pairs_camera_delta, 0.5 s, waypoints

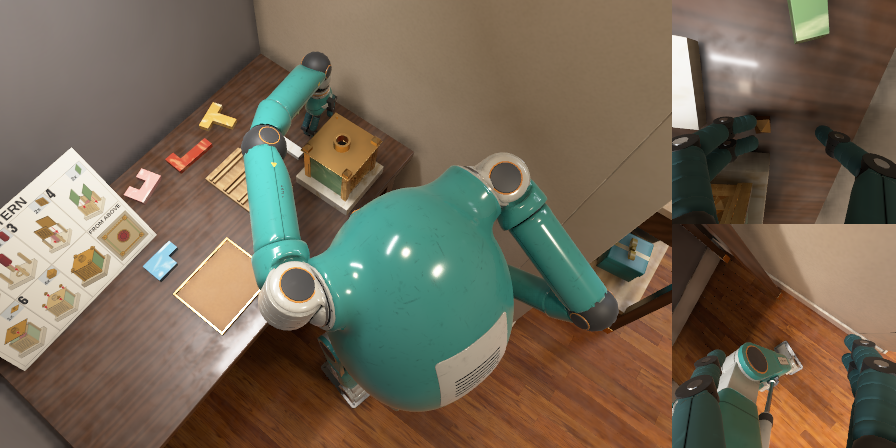R 328 141 1536, -25 9 96, 97 8 24, 126, tips 0 -75 146, 12 74 147, -12 74 147. L -40 -283 1449, 3 40 91, 53 -78 33, 61, tips 0 43 143, 12 -36 139, -12 -34 136. Base. Camera 2012, 3 -43 -90

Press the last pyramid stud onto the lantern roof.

R: position x=+0 y=+0 z=+0 thumb thumb_x=+0 thumb_y=+0 thumb_z=+0 index index_x=+0 index_y=+0 index_z=+0 middle middle_x=+0 middle_y=+0 middle_z=+0 | L: position x=-5 y=+7 z=-8 rotation rx=-1.1 ry=-1.2 rz=-0.1 grip=-24 thumb thumb_x=+0 thumb_y=-14 thumb_z=-14 index index_x=+0 index_y=+11 index_z=-8 middle middle_x=+0 middle_y=+9 middle_z=-5 | base forward=+0 left=+0 turn_left=+0.0
